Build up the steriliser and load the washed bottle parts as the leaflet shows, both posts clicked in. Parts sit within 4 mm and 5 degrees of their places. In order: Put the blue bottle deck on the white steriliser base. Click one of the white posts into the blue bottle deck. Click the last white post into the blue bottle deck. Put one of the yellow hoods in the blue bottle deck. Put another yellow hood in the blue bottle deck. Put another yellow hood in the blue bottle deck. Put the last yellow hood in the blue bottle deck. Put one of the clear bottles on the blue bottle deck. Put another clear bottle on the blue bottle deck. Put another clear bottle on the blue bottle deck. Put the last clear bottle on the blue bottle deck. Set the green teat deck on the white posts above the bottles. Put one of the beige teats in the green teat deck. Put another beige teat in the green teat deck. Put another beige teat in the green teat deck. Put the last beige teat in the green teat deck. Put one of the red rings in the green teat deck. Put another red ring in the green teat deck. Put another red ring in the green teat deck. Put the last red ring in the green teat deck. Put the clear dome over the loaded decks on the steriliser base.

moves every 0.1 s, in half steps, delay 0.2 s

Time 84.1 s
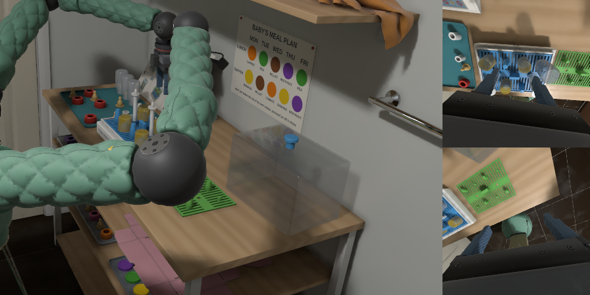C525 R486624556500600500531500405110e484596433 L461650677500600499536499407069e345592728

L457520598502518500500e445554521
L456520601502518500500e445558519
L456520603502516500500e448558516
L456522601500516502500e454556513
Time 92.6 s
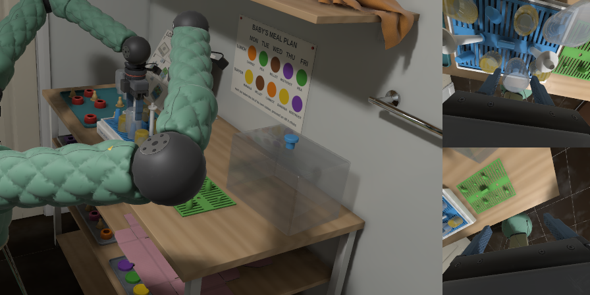C525 R487624556500600500531500405110e484596433 L443665649500600500551500414062e346591728

L498436500
L497416507502498500500e490482494
L492418529502494500500
L488436554500490500500
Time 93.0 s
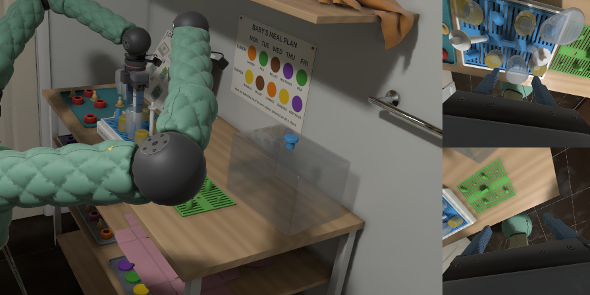C525 R487624556500600500531500405110e484596433 L443653650500600500551500414069e343588727

L483458584500488500500
L479476602500486500500e443552521
L478484608500484500500e446560523
L476488608500482500500e451558518
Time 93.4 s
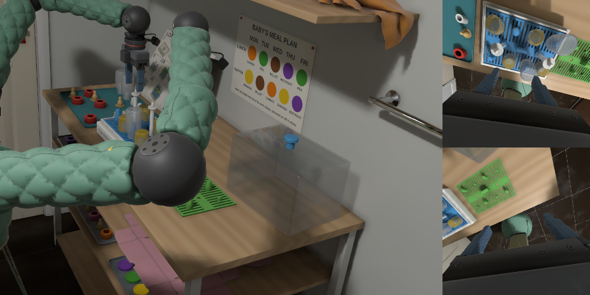C525 R486624556500600500531500405110e484596433 L439644667500600500558500419069e330595730

L477494604502482501500e456554514
L478506606502484501500
L479518604502484500500
L479526605502484500500
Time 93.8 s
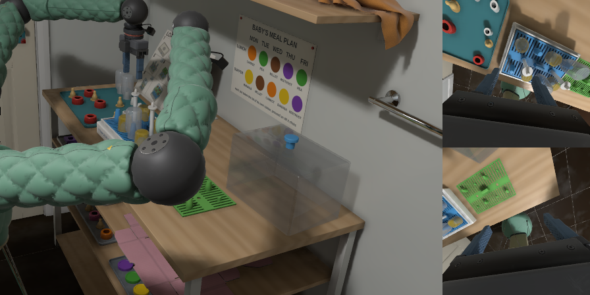C525 R486624556500600500531500405110e484597433 L435643690500600499568500427069e318609734

L479530604502484500500
L479530604502484501500
L478532606502484501500
L479532602502484500500
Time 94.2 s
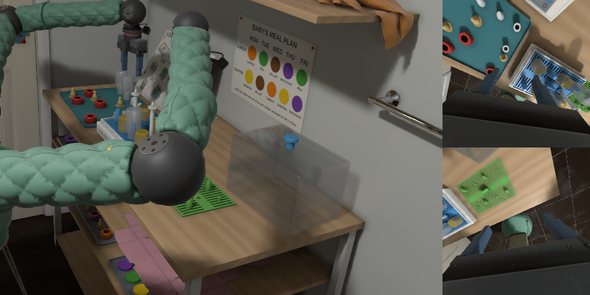C525 R486624556500600500531500405110e484597433 L430650713500600499576499436069e309622735

L479532604502484500500
L479530604502484500500
L479530604502484500500
L479530604502484500500
